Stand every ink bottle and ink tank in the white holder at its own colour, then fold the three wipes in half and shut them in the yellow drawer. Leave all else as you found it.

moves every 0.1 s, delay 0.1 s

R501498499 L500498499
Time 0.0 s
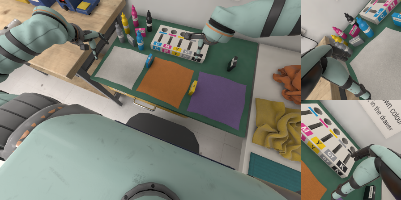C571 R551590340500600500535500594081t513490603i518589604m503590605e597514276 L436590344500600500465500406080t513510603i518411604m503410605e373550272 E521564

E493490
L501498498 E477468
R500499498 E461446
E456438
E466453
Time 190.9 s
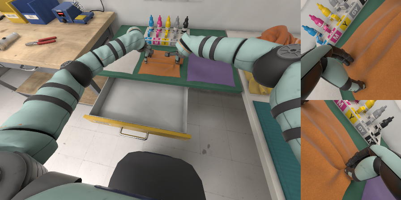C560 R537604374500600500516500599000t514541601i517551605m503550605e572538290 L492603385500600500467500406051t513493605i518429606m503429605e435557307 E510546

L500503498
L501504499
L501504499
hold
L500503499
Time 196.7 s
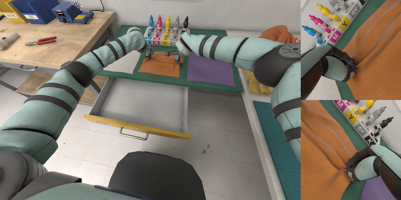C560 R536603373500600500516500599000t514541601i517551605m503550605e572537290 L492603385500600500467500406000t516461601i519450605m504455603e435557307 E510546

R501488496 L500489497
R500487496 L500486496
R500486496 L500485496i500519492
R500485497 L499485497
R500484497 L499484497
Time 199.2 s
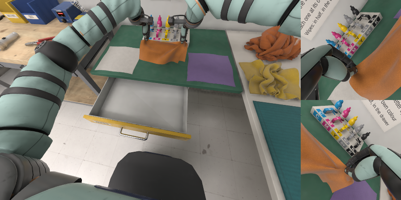C560 R536569369500600500516500599000t514541601i517551605m503549605e576516285 L492570381500600500467500406000t515459601i516450606m504456603e432542308 E510546

hold
hold
hold
hold
hold
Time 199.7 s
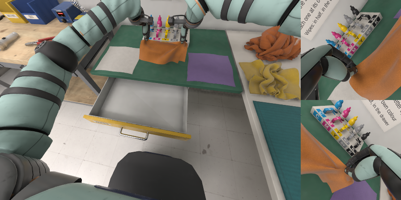C560 R536569369500600500516500599000t514541601i517551605m503549605e576516285 L492570381500600500467500406000t515459601i516450606m504456603e432542308 E510546

hold
hold
hold
hold
hold
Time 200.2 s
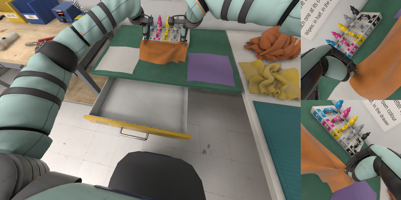C560 R536569369500600500516500599000t514541601i517551605m503549605e576516285 L492570381500600500467500406000t515459601i516450606m504456603e432542308 E510546

hold
hold
hold
hold
R496499491 L496497491
R492500483499500501500 L491496482
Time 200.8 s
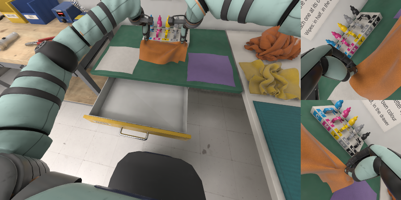C560 R536569369500600500516500599000t514541601i517551605m503549605e576516285 L492570380500600500467500406000t515459601i516450606m504456603e432542308 E510546

R488499476498500501500 L487496475499500501500
R485499472498499500500 L484498471497499501500e476496494
R485499471498499500500 L483498469497499501500
R486499471497499501500 L484498469497499501500
R486499471496499501500 L485499469496499501500
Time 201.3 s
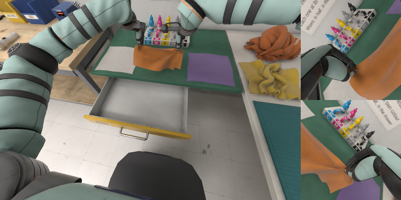C560 R529569357500600498515502599000t514541601i517551605m503549605e579511283 L485569368499600498468498405000t515459601i516450606m504456603e418540305 E510546

R486499471496499500500 L485499469496499501500
R485499471496499500500 L485499469496499501500
R486498470496499501500 L484499469496499502500
R486498470496499501500 L485499469496499502500
R486500470496499501500 L486499469496499502500
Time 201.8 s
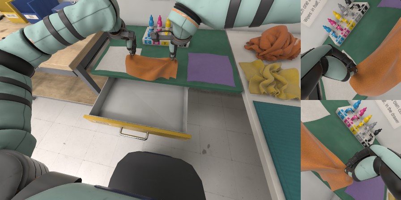C560 R520570339499600490513510599000t514541601i517551605m503549605e580506281 L476570349497600492470491405000t515459601i516450606m504456603e405537298 E510546

R486501471496499501500 L485501470495499501500
R486503472495500500500 L485503470495500501500
R486505472494500500500 L485504470494500502500
R486506472494499501500 L485506471494499502500
R487508472495499501500 L486508471494499502500
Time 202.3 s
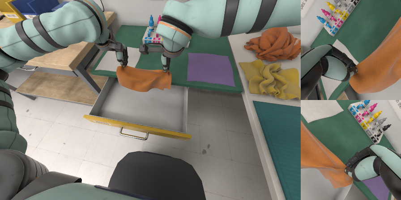C560 R512572324498598482512518598000t514541601i517551605m503549605e578504280 L468572333495598483472482406000t515459601i516450606m504456603e395534291 E510546

R488510472495499501500 L487510471494499502500
R489512473494499501500 L488512471495500502500
R491514473495500501500 L490513472495500502500
R493516473496500500500 L493515473495499502500
R495517474496500500500e497513507 L495518474496499501500t501485492
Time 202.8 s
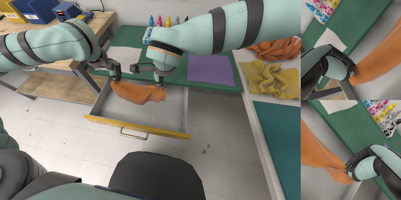C560 R506579309497596473510527596000t514541601i517551605m503549605e575506282 L461579317492596474474473407000t515459601i516449606m504456603e388532283 E510546

R496520476496500501500 L496521476497500501500
R497524478497500501500 L497523478497500501500i501520491
R498526481497500500500 L497525481497500501500
R498525483i499485494 L498525483
R499520487 L499520487498501500500
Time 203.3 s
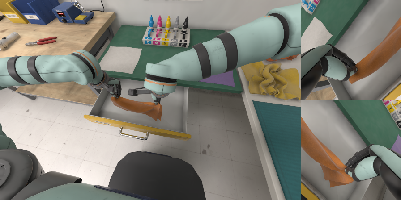C560 R504593297497594467510533594000t514541601i517551605m503548604e572513286 L459593305491594469475467409000t516458601i516449606m504456603e384535280 E510546

R500513492499500501500 L499512492
R501505496 L500505496
R501500498
hold
hold
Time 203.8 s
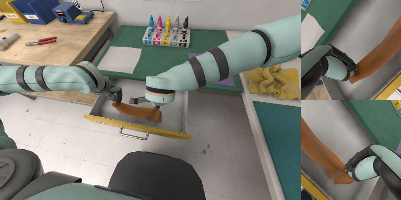C560 R503598294496594466510534593000t514541601i517551605m503548604e571518287 L458598303491594467474466410000t516458601i517449606m504456603e384538279 E510546

hold
hold
hold
L501499500
hold
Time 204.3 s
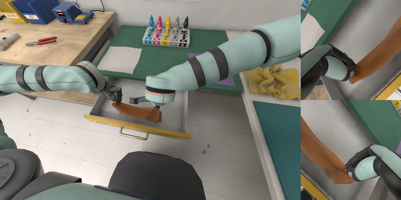C560 R503598294496594466510534593000t514541601i517551605m503548604e571518287 L458598303491594467474466410000t516458601i517449606m504456603e384538279 E510546

hold
hold
hold
hold
hold
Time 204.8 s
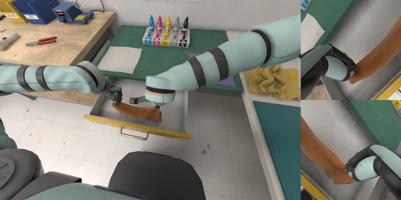C560 R503598294496594466510534593000t514541601i517551605m503548604e571518287 L458598303491594467474466410000t516458601i517449606m504456603e384539280 E510546

hold
hold
hold
R502500503501500500500 L501499503501500501500
R503502509502500499500 L502501508502500501500
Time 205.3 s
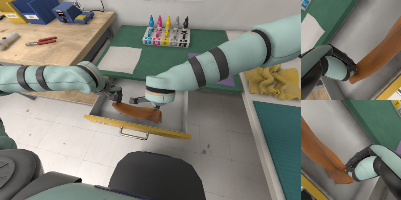C560 R503598294496594466510534594000t514541601i517551605m503548604e571518287 L458598303491594467474466410000t516458601i517449606m504456603e384539280 E510546

R504504513503500499500 L503503512503500500500
R504505515503500500500 L503504514503500499500
R503506515503500500500 L503505515503499499500
R504506515504500500500 L503506514504499499500
R504507514505499500500 L503507514505500499500
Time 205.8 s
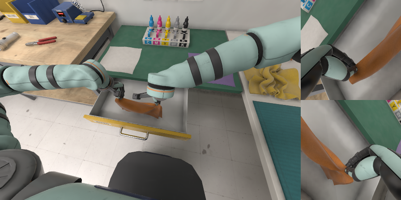C560 R505602302497596471510529595000t514541601i517551605m503548604e571519288 L459601311491596472474471408000t516458601i517449606m504456603e385542282 E510546

R503507514505499499500 L503508514505500499500
R503508513505500499500 L503509513505500499500
R503510513505500500500 L503509513505500498500
R503511512506500500500 L502510512505500498500
R504511511506500499500 L502510511506500499500
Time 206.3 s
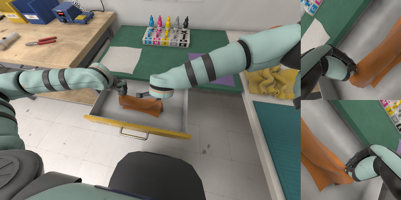C560 R506607311498598480509521597000t513541601i517551605m503548604e570523288 L461607320494598480474479406000t516458601i517449606m504456603e387547283 E510546

R503511511506500499500 L503511511506500499500
R503512510506500500500 L502511511506500498500
R503512510506500500500 L502512510506500498500
R503512510507500499500 L502512510507500498500
R503512510507500499500 L502512510507500498500
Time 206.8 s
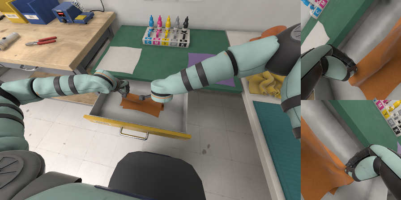C560 R507615318499600491510509599000t514541601i517551605m503548604e568527290 L462614327497600491473491404000t516458601i517449606m504456603e388554283 E510546

R503512510507500500500 L502512510507500498500
R502512510508500500500 L502512510507500498500
R503512510508500499500 L502512510508500498500
R503512510508500499500 L502512510508500498500
R503512511508500499500e491511501 L502511511508500498500
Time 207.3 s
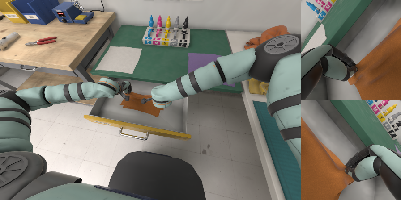C560 R508622325501600504510495599000t514541601i517551605m503547604e565533291 L463622333501600505473505404000t516458601i517449606m504456603e388561281 E510546

R503510512508500499500e489506501 L502510512508500498500
R503507512507500500500e491506501 L503508512507500498500
R503504510505500500500e495506500 L502504510505500499500
R503502507504500500500e497505500 L502502507503500499500
hold
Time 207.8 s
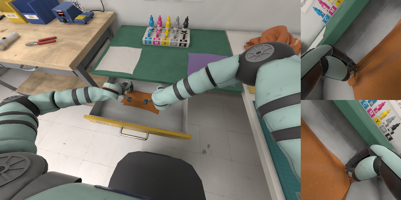C560 R509627332502599516509483598000t514541601i517551605m503547604e560537291 L464627340504599516473516405000t516458601i517449606m504457603e390568280 E510546

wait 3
R501499499
Rt501507496i500490496m500498498 Lt499494497i500514495m500498500
Rt500491501i501500499m500505500 Lt497510502i501502498m500491502
Rt499480503i501507500m500511501 Lt496521504i501493500m499485503
Rt499478504i501509501m501512502 Lt496523504i501492499m499485502
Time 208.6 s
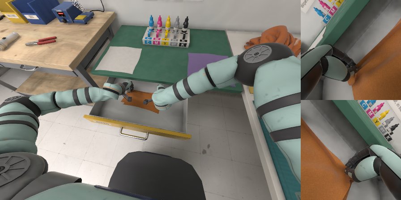C560 R510628332502598518509482598000t514538601i517551604m503549604e560537291 L464627341504599517473517405000t516461601i517449605m504452603e390569280 E510546

Lt497519502i500491500
Rt500493501i500504501m500503500 Lt499508501i500496500m500497500
Lt500502500
hold
Ri500499500
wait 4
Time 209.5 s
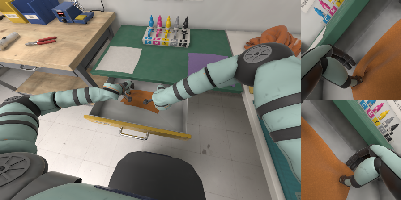C560 R510628332502598518509482598027t513520604i518559605m503559605e560537291 L464627341504599517473517405027t513481604i518441605m503441605e390569280 E510546

R500497499 L501497499
R500493498501501500500 L501492498501500500500
R500487496 L501487496502500500500
R500482493501500499500 L500483493
R500479491 L500479491501500500500
R500477491 L500477491
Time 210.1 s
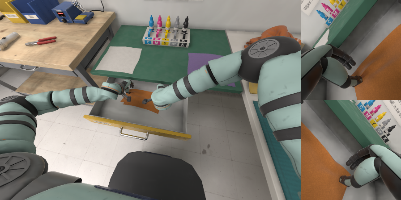C560 R509623331502598519510481598027t513520604i518558605m503559605e560533291 L464623339505598518473519405027t513481604i518441605m503441605e389567280 E510546

R500477492499500501500 L500477492499500500500
R501477494497500501500 L502477494497500501500
R503477496496501500500 L504476496497500501500
R504477497496501500500 L504476497496500501500
R505477498496500500500 L505476498496500501500
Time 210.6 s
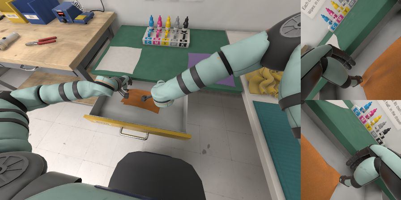C560 R509611327502599515510484598027t513520604i518558605m503559605e563523289 L465611336504599516473516405027t513481604i518441605m503441605e387560281 E510546

R506476499496500501500 L507477500496500501500
R508477500496501501500 L508477501496501501500
R509478501497501500500 L510477502497501501500
R509480502497501500500 L510479503497501501500
R507484502497500500500 L508484503497501501500
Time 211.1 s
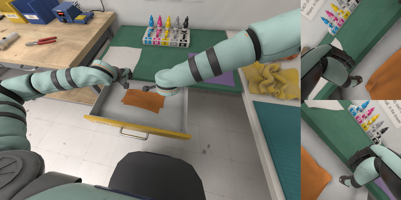C560 R513599327501600508512492599027t513520604i518558605m503559605e569514286 L468599336502600508472509404027t513481604i518441605m503441605e390553285 E510546

R505489501498500500500 L506489502
R503493500 L503493500
hold
hold
R501499499
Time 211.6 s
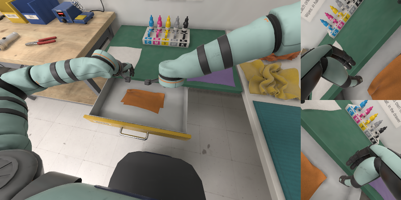C560 R515594328501600505512495599027t513520604i518558605m503559605e572511284 L470594337502600506471506404027t513481604i518441605m503441605e392551288 E510546

R500500499t500503500i500497500m500498500
R497505497500502501500t500505500i500495500m500496500
R493512494499503501500i500495500m500496500
R489519493499504500500t500504500i500495500m500496500
R488524492499504500500t500499500i500499500m500501500
R488526492499503501500t500507498i500495498m500498499
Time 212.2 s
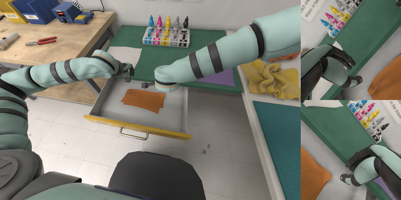C560 R512600327501600504516496599018t513524604i518553605m503555605e567514287 L470594337502600506471506404027t513481604i518441605m503441605e392551288 E510546

R490527492500502501500t500501500i500499500m500498500
R492528493t500506499i500496499m500498500
R493529494t501513496i499491497m500496499
R494529495500500500500t500500501i500501501m500499501
R497527496t500503499i500499500m500498500
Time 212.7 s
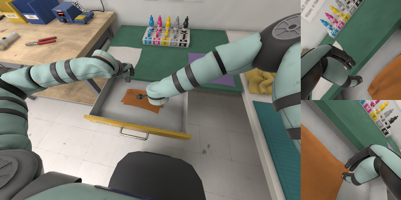C560 R506616323501600503519497598008t513530603i518548604m503553605e559526290 L470594337502600506471506404027t513481604i518441605m503441605e392551288 E510546

R499521498t499493502i501506502m500500501
R500513499
R501506498
hold
hold
